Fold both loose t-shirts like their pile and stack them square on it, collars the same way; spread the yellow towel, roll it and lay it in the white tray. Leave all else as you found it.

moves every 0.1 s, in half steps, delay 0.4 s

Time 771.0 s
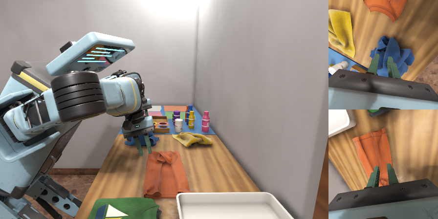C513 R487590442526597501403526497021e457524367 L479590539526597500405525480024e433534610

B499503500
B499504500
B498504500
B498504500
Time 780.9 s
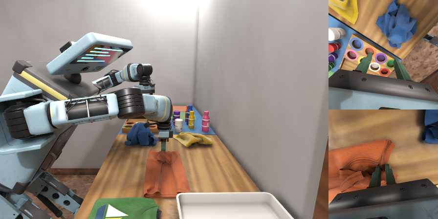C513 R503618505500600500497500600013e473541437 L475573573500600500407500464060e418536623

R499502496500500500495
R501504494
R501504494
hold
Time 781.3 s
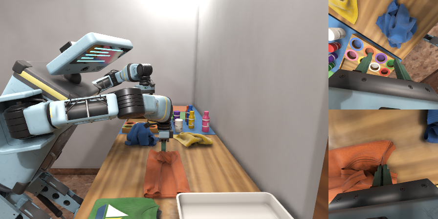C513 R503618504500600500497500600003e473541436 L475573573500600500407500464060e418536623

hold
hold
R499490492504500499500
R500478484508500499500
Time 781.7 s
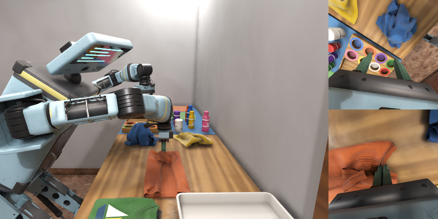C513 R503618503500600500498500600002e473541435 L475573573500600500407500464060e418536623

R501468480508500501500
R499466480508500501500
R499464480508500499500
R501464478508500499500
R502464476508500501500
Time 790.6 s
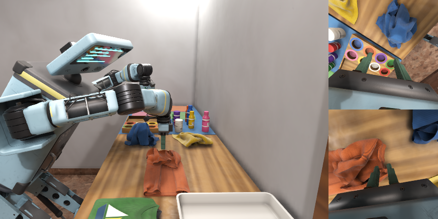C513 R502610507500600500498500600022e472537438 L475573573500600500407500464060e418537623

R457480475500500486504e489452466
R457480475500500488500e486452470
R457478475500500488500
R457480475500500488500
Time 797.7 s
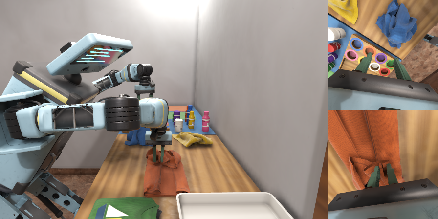C513 R497614475500600500400500498019e473542404 L475573573500600500407500464060e418537623

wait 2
R500500500500500500495
hold
R500500500500500500503
hold
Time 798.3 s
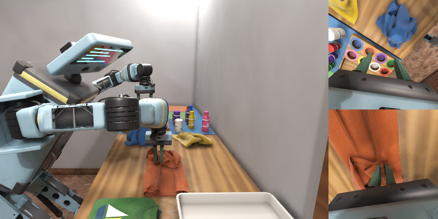C513 R497614475500600500400500498012e473542404 L475573573500600500407500464060e418537623

R500500500500500500495
hold
hold
hold
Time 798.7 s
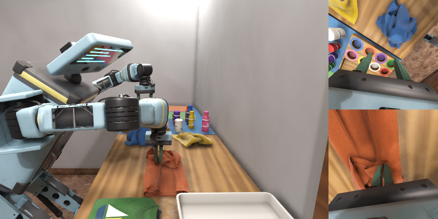C513 R497614475500600500400500498007e473542404 L475573573500600500407500464060e418537623

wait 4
R493478503500506502500 L517500484500500500497
R487456506499514504500 L533500469500502500495
R483450507499518504500 L541500460
R481454507499518504500 L539502459500502500497
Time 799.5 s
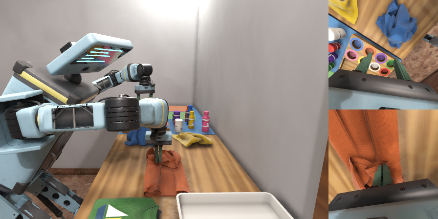C513 R497614475500600500400500498003e473542404 L475573573500600500407500464060e418537623

R478460509499518504500 L536502461500504500500
R478466509499516504500e495474505 L536502461e539482472
R476476509499516506500 L537502459500502500500
R474484510499518506500 L535502459500504498495
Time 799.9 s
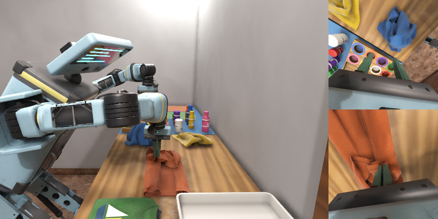C513 R495607476498600500400498506003e472538404 L480573568500600500406500465055e425534620

R472494512499520506500 L533504458
R470498512497522506500 L533504458498502500500
R464502513497524508500 L531504456498502500500
R461502514497524508500 L529504456500504500495
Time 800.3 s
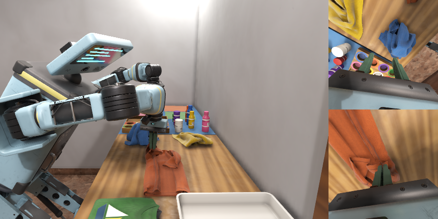C513 R490599478494600500402495519003e471533405 L488573559500600500406500467052e434531613

R459502514497522508500 L529502456e532488462
R457502514497522508500 L529504456500502500500
R455504513497522508500 L527504454500504498500
R457504514497522508500 L525504453500504498497
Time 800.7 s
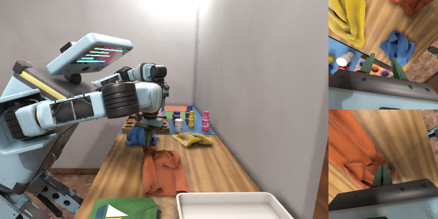C513 R483598480490599499407491535003e471532406 L495574550500600500405500469047e442530606

R459504514497524508500 L523504453500504500500
R462506512497524508500 L524506451500504500500
R466508511497520508500 L524506449500504500500
R468510509497518508500e500496512 L524508447498506500500e525496455
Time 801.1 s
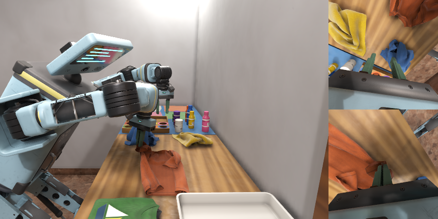C513 R474599483484599499415487550003e472532409 L501575540500600500404500471042e450528597

R468514509495518507500 L525510445498506500500
R470516510495518507500 L525508443500504498497
R470520510495518507500 L523510441500504498500
R471524508495518507500 L523510441500506500500
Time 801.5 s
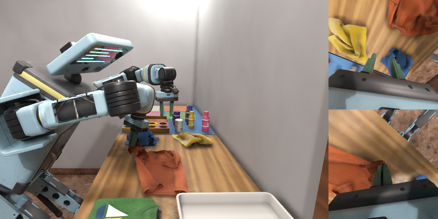C513 R466600486478598499425484564003e472532411 L507576529500600500403500474039e457528588

R472526508495518507500 L521512443500506500500
R474528508495518507500 L521514443500504500500e517502442
R474530508495518505500 L519514442500504500500
R477530507495516505500 L519514442500506500500
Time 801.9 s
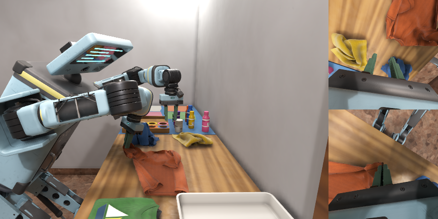C513 R459604488473596499435483574003e472532414 L512578517500600500403500478036e462529577

R487518504497510504500 L516516446500506498500
R496506501500504502500 L516516448500506498500
L512516449
L510518451498504500497
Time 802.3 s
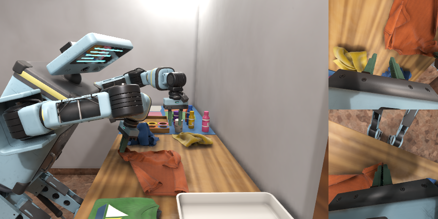C513 R453610490468595499447483583003e473536416 L516581504499600500402500481036e467530563

L509518455498506500500
L506518458500506500500
L502520460500504500500
L500522464500504498500e499508467
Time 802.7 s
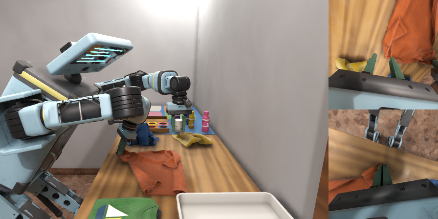C513 R451612490466594499451483585003e474537417 L520585493500600501401500485036e469533551

L499526467500506498500e499506469
L497530467500506500500
L497534469
L495536469500504500500
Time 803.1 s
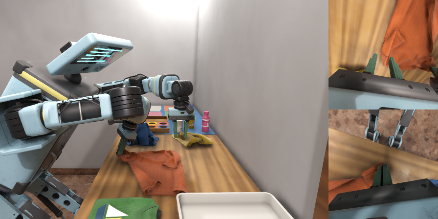C513 R451612490466594499451483585003e474537417 L521589483500600500401500489033e470537541

L494536471500504500500
L490538472500506500500
L489540476
L489538478500504500500
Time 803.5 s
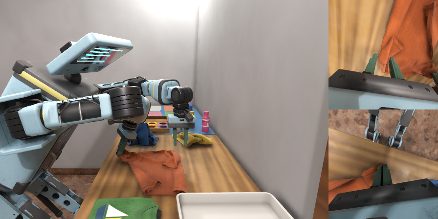C513 R451612490466594499451483585003e474537417 L520595476500600500400500493033e469540535

L494524485
hold
hold
L500498502
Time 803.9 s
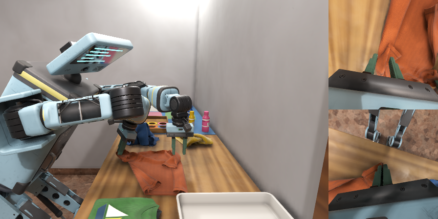C513 R451612490466594499451483585003e474537417 L518603470500600500400500496033e469545530

hold
L498502500
L496510499
L496520499
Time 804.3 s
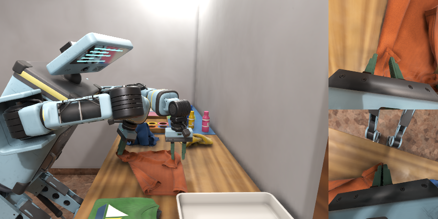C513 R451612490466594499451483585003e474537417 L517606468500600500400500497033e469547528

L494526499
L494526499
L494526499
L494524499e499504504
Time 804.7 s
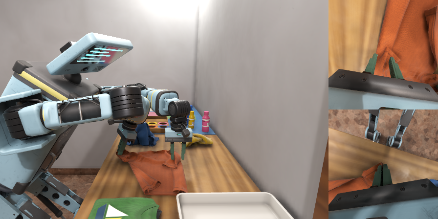C513 R451612490466594499451483585003e474537417 L517607468500600500400500497033e469547529

L496514499
L500504500
hold
L500500500500500500494
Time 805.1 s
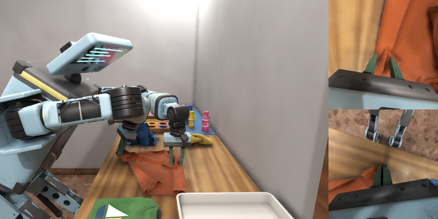C513 R451612490466594499451483585003e474537417 L516613468500600500400500497033e470550530

hold
hold
hold
L500500500500500500494
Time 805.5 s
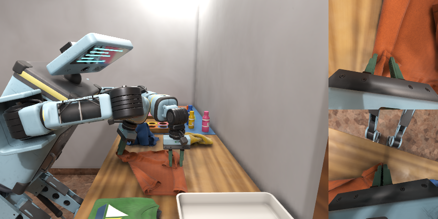C513 R451612490466594499451483585003e474537417 L515615468500600500400500497033e470550530

hold
hold
hold
L500500500500500500495
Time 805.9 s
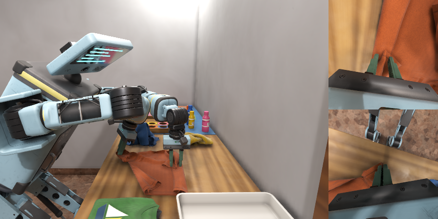C513 R451612490466594499451483585003e474537417 L515615468500600500400500497022e470550530

hold
hold
hold
L500500500500500500494
hold
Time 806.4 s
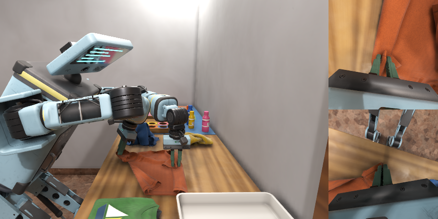C513 R451612490466594499451483585003e474537417 L515615468500600500400500497016e470550530

hold
hold
L500500500500500500497
hold
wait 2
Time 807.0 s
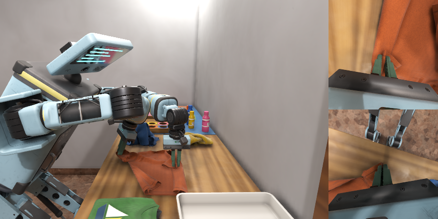C513 R451612490466594499451483585003e474537417 L515615468500600500400500497011e470550530

L500500500500500500495
hold
hold
hold
hold
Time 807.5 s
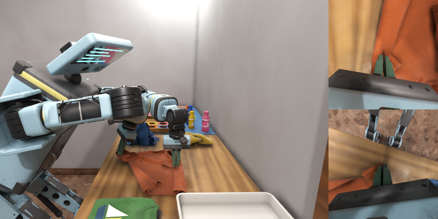C513 R451612490466594499451483585003e474537417 L515615468500600500400500497003e470550530

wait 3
L505474507499494496500
L510450514499486492500
L513442518500482490500
L514448516499482492500
L519456519499484492500
L521464519500484490500
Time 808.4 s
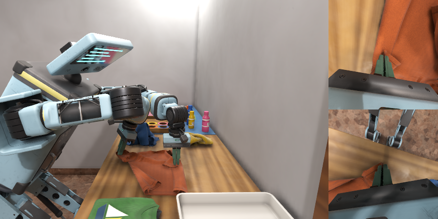C513 R451612490466594499451483585003e474537417 L516611469502600500400502494002e470549531

L523474520500482490500
L525482520497482491500e498482512
L529494521496478489500
L531500523496476489500
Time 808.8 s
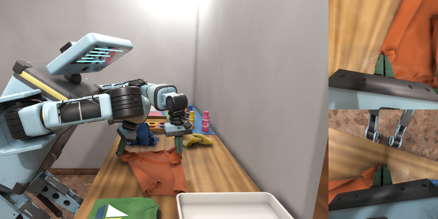C513 R451612490466594499451483585003e474537417 L520600473509600500402509481002e470542536

L537504524496474489500
L543506525494474487500
R500500500500502500500 L545506525494474487500
R500500502 L544506527494474487500
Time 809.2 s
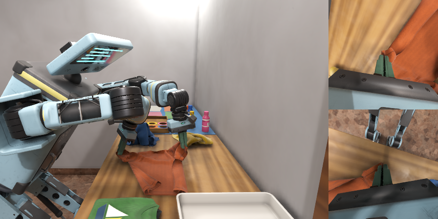C513 R451612490466594499451483585003e474537417 L526597477516599500407515466002e470538539

R498500502498504500500 L541508524494474489500
R498502502 L537510522494474489500
R496502501500502500500 L533510521496476489500
R495502503500504500500 L529512521493480491500e501502506
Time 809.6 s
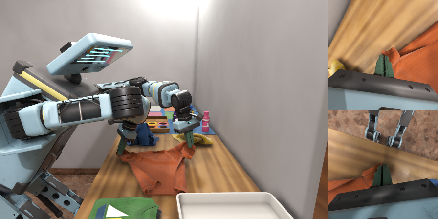C513 R451612490466594499451483586003e474537417 L535598483525597500417521448002e470539541

R495502503 L526514518493482493500
R493502503498504500500 L528516518493482493500
R493502505 L526522518493482491500
R493502505498504502500 L524524518493480491500
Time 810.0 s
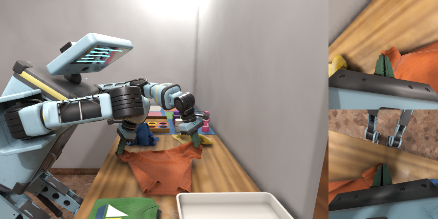C513 R450612491466594499453484587003e474537417 L542601488532595501430525433002e471542542

R493502505 L520524517491480493500
R491502503500504500500 L520526515491480493500
R491502505 L518528515493482491500
R493502505498502500500 L514530512493484493500
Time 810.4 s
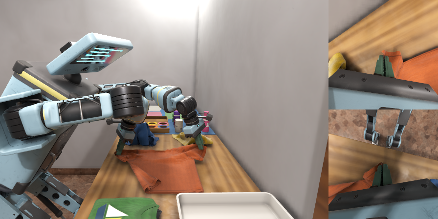C513 R449613492466594499455485588003e474537419 L548605492538593501441525423003e471544543

R495502503 L509518509497490495500
R498500502500502500500 L504506503498496498500
hold
L500498500
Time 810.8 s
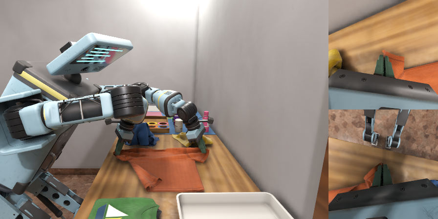C513 R448613493466594499457485589003e474537420 L552611495543590501454523414003e471547545

R500500500
hold
hold
R501502504 L499504504
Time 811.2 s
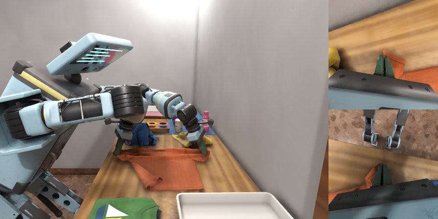C513 R447613493466594499458486590003e474537420 L553612495544590501457522412003e471549545

R500506510 L498506510
R500506514 L500508514
R502506514 L500506514
R502506512 L498506512
R500506512 L498506512
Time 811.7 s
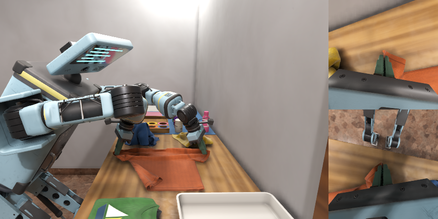C513 R447613493466594499458486590003e474537421 L553612496544590501457522412003e471549546

R500506512 L498508512
R502504512 L498506514e501494508
L499504508
R500502502
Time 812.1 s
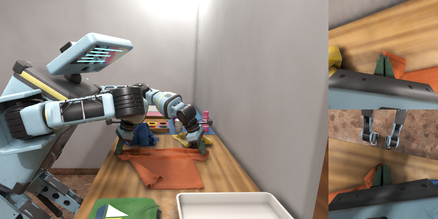C513 R448615496466594499458486590003e474538423 L553613499544590501457522412003e471549549

hold
hold
hold
R506488501501488496500
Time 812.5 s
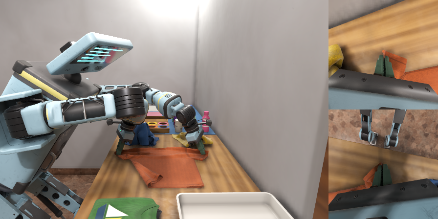C513 R448616498466594499458486590003e474539426 L552615501544590501457522412003e471548551

R512476500501476492500
R516470500499472492500
R518470501499474492500
R520468501499474492500
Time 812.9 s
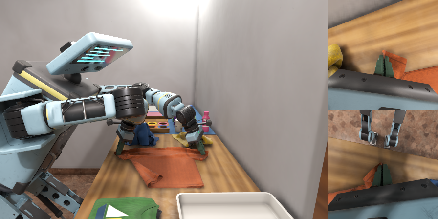C513 R448616498466594499457486589003e474539426 L552615501544590501457522412003e471548551

R520468499500472490500
R522466499502472490500
R524466502502474490500
R526466500499474492500
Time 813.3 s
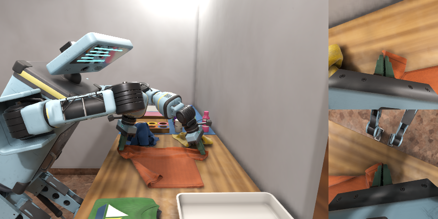C513 R452609499473596493439489579003e473535428 L552615501544590501457522412003e471548551

R526468502499472492500
R528468500500472490500
R528470500500472490500
R530472501501472492500
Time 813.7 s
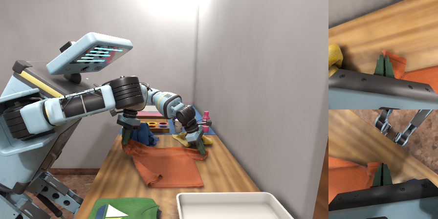C513 R457602499482598489424493565003e472530429 L552615501544590501457522412003e471548551

R532474501501472492500
R532476501500474490500e492480501
R532478501500474490500
R532482501502472490500
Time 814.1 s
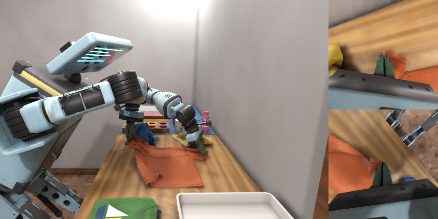C513 R463595499491599486412499547003e471527430 L552615501544590501457522412003e471548551

R534484501502472490500 L502498500
R534488501500472490500
R534492501499472492500
R534498501501474492500
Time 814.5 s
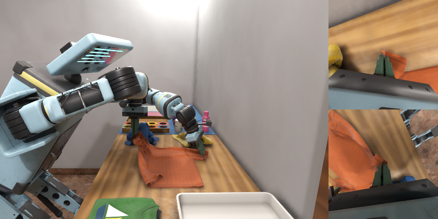C513 R470590499501599486404505528003e469523430 L552615501544590501457522412003e471549551

R536502501502474490500
R534504501500472490500
R534506501500472490500
R534512501501474492500
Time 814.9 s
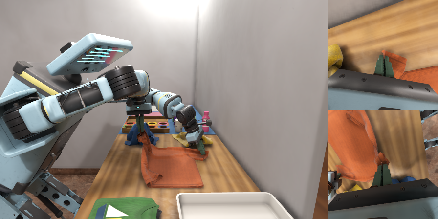C513 R477588499511599488401512508003e469523430 L552615501544590501457522412003e471549551

R532516501501472492500
R532518501502472490500
R532520501502472490500
R530522501500474490500
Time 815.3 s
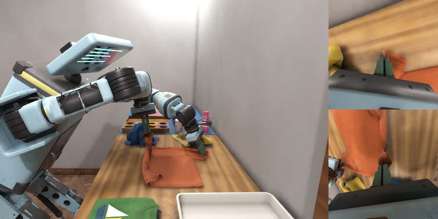C513 R485589500520598491403519488003e470524428 L552615501544590501457522412003e471549551

R530524501500474490500e503508490
R528528500501472492500e504510488
R526528500501472492500
R526530500502472490500
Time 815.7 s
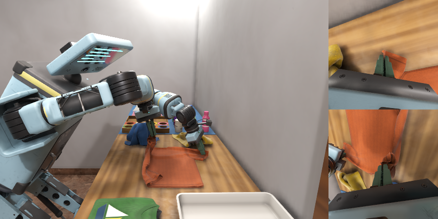C513 R492593500528596497409525468003e471527426 L552615501544590501457522412003e471549551

R526528502502472490500
R524530502500474490500
R522530501500474490500
R520528501501472492500
